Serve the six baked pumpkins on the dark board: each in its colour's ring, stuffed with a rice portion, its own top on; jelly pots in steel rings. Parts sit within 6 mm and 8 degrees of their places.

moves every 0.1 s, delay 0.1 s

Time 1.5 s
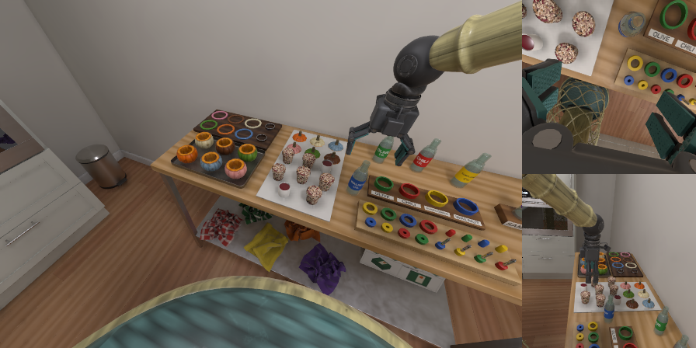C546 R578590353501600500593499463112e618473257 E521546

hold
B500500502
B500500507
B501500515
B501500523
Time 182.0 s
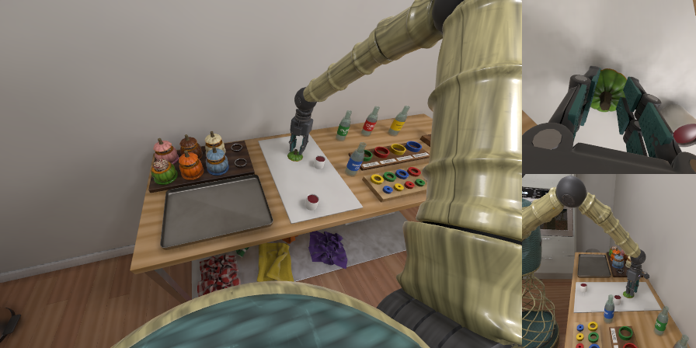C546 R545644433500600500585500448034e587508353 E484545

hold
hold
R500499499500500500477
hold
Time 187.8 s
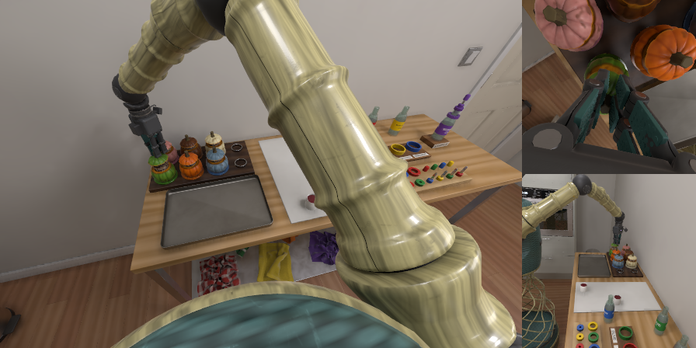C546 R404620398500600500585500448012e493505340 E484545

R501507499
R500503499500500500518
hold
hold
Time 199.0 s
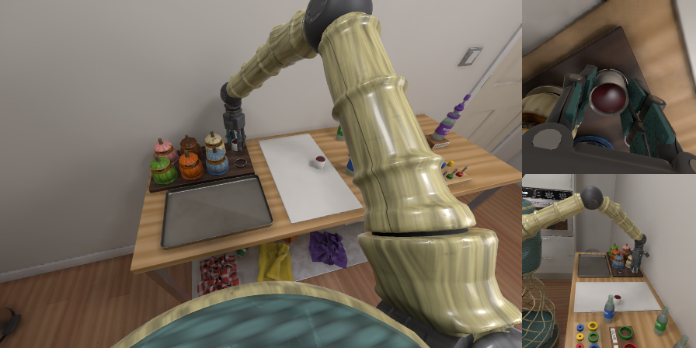C546 R473641440500600500585500448042e535516363 E484545

hold
hold
hold
hold
R500491500
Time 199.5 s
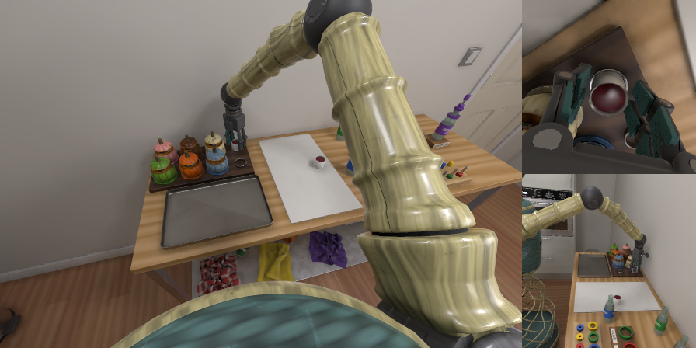C546 R473641440500600500585500448056e535516363 E484545

R500481499
R503471498e510484492
R510468496500500500506e515482491
R525475493e524479489
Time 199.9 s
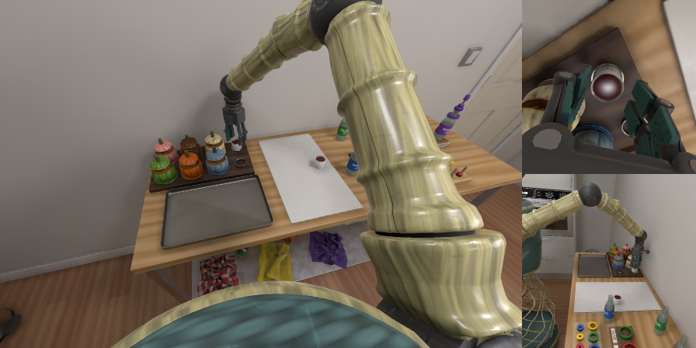C546 R475630440500600500585500448059e539510359 E484545

R540487488e532479489
R549495486e538481490
R552500485500500500500e540484490
R553502484e539486489
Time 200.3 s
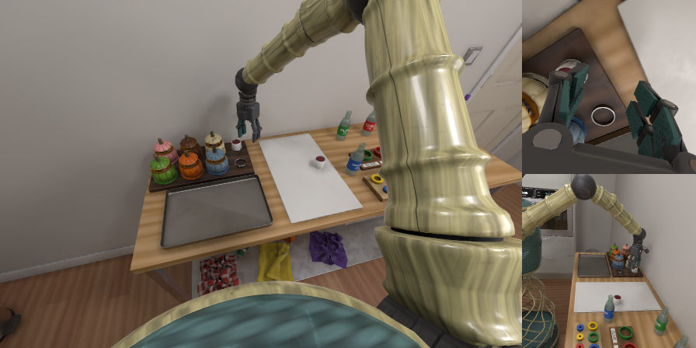C546 R494627434500600500585501448062e554501355 E484545

R553503483e538487488
R553502484e538488487
R553502484e538490487
R553502485e538492486
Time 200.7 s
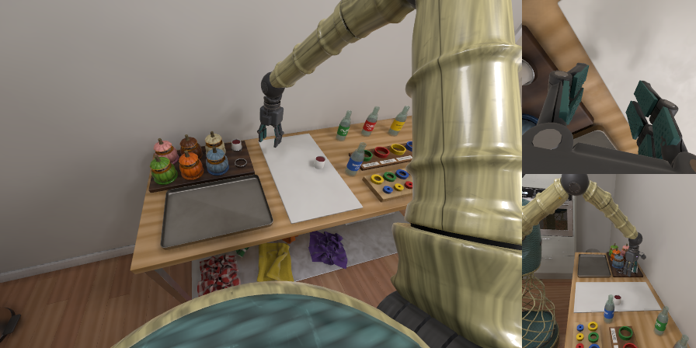C546 R518628427499600500585501448062e571496349 E484545

R553502485e537493485
R553502484e537494484
R553502484e537495483
R553502484e537496482
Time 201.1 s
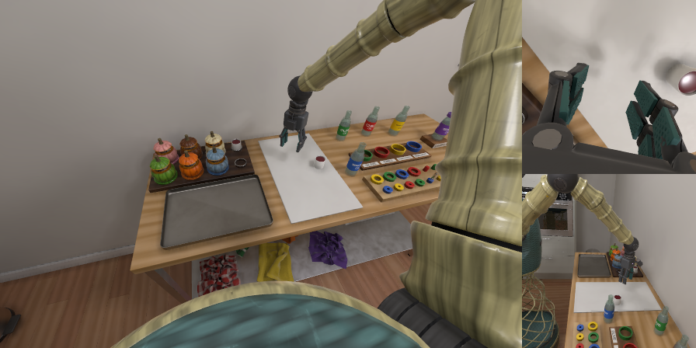C546 R541629420499600500585501448062e588493342 E484545

R552502485e536497481
R550505485e533499483
R544508487e528502486
R530512491e517504494
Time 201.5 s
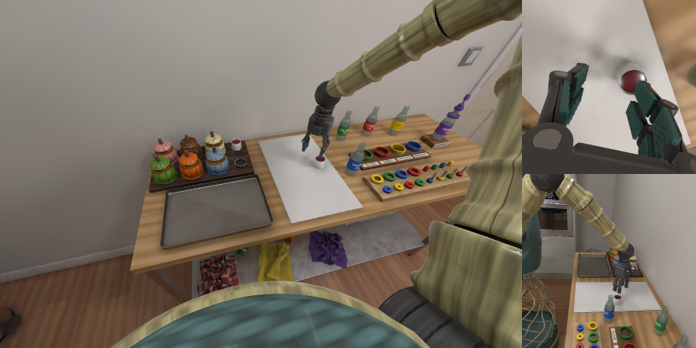C546 R562632413499600500585501448062e603493334 E484545

R515513496e506505501
R505509498e500503503
R500503499e499501502
Re499499500
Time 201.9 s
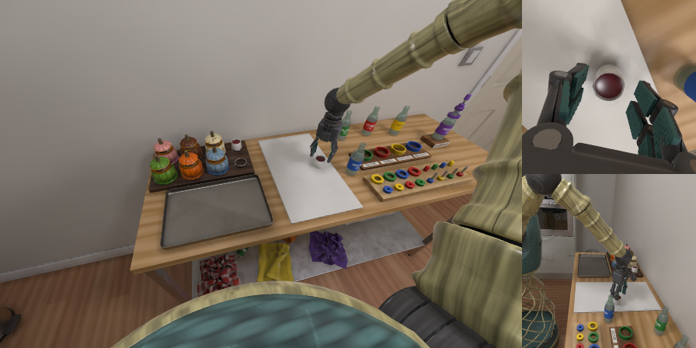C546 R567636412500600500585500448062e605495334 E484545

hold
R499500500
R499505500
R499510500
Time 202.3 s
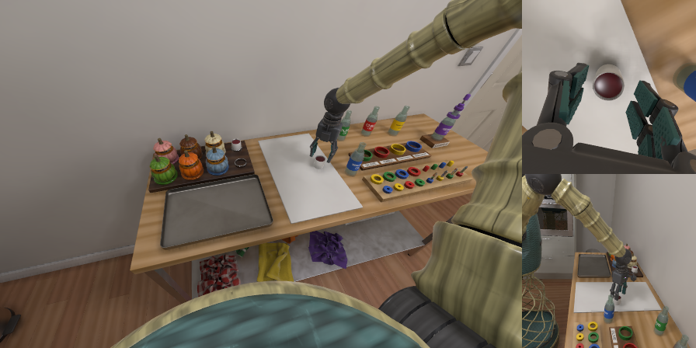C546 R566636412500600500585500448062e605495335 E484545

R500515500
R500517500
R500514500
R499508500e500505504
